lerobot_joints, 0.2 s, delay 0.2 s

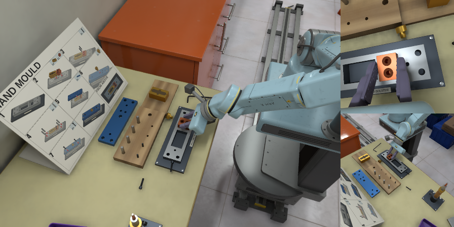R joints -97 57 -58 131 156 16 83, 421 307 789, 71 -1 -71, 0 -100 0, 31. Torso joints 428. Camera 289 852 1520, 21 -58 -79, -95 -33 -1
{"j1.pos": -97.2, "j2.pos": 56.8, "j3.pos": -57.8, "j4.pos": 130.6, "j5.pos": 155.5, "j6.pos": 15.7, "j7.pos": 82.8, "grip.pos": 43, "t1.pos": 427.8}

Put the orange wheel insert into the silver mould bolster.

{"j1.pos": -97.7, "j2.pos": 59.0, "j3.pos": -58.5, "j4.pos": 130.6, "j5.pos": 151.8, "j6.pos": 17.3, "j7.pos": 87.2, "grip.pos": 2, "t1.pos": 428.4}
